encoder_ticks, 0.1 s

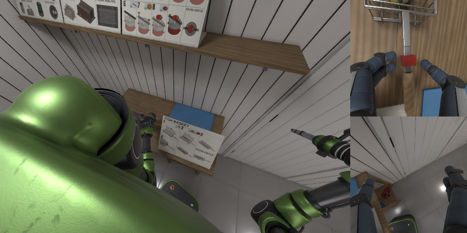R joints 21 23 122 49 -104 94, 626 -320 1332, 66 -11 -74, -17 -99 0, 126, tips 0 -75 146, 12 74 147, -12 74 147. L joints 45 -13 105 18 -36 133, 391 539 986, 14 42 -90, 94 22 25, 45, tips 0 31 145, 12 -31 146, -12 -31 147. Torso joints 827. Base. Camera 91 44 1822, 46 35 -82, 60 -80 0
2282,2313,3433,2602,862,3117,126,0,-75,146,12,74,147,-12,74,147,2559,1902,3240,2253,1644,3566,45,0,31,145,12,-31,146,-12,-31,147,827,0,0,2048

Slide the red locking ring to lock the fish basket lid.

2282,2313,3433,2602,862,3117,126,0,-75,146,12,74,147,-12,74,147,2562,1908,3221,2263,1655,3554,42,0,31,145,12,-30,146,-12,-30,147,827,0,0,2048
